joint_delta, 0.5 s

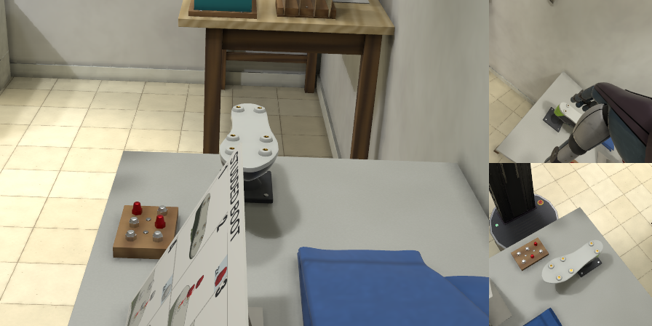R joints 142 -3 -107 110 -81 68 -70, 373 136 1219, 0 0 -100, 100 0 0, 81, tips 13 -10 103, 18 89 104, 3 90 105, -11 90 102, -24 88 86. Torso joints 756. Base. Camera 583 -1344 1499, 2 90 -43, 100 0 4

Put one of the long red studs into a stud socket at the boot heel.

R501501501498502501496500 T480 B500500500
